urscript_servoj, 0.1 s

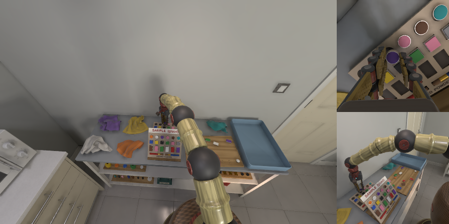R joints -2 57 19 44 0 60 57, 830 31 858, -1 -1 -100, -81 -58 1, 24. Torso joints 246. Base. Camera 64 175 1742, 70 -16 -70, -22 -98 0
servoj([-0.0389, 1.0000, 0.3257, 0.7667, -0.0060, 1.0487, 0.9884])
rq_move(208)
set_torso([0.246])
set_base([0.000, 0.000, 0.0000])

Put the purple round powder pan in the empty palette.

servoj([-0.0450, 1.0185, 0.3163, 0.7478, -0.0025, 1.0508, 0.9931])
rq_move(217)
set_base([0.000, 0.000, 0.0002])
